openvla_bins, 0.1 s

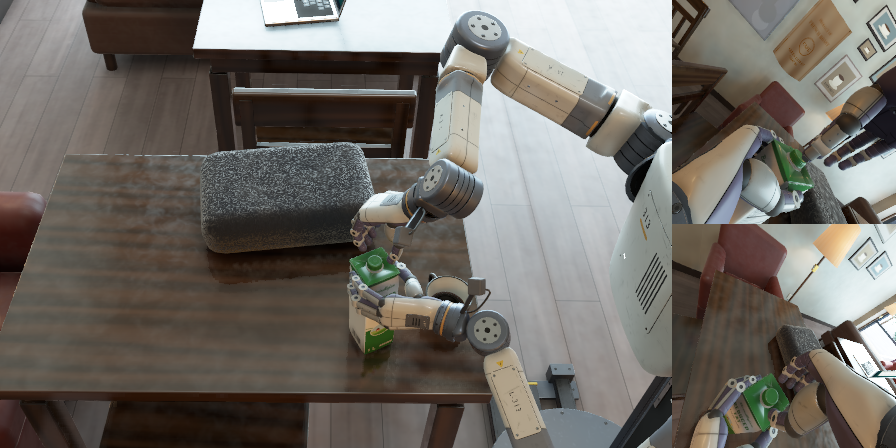R 71 44 1248, -2 68 74, -82 -43 38, 38, tips 15 20 124, 21 73 125, 4 73 125, -12 75 122, -27 76 109. L 71 85 1290, -44 -60 66, 90 -31 31, 60, tips 17 -14 125, 21 -88 126, 4 -88 125, -13 -88 122, -28 -88 109. Camera 1209, 2 -68 -74

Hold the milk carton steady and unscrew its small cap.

128 128 128 128 128 128 102 128 128 128 128 128 128 128 128 128 128 128 128 128 128 128 128 128 128 128 128 128 120 127 127 128 128 128 128 128 127 128 128 129 128 128 126 128
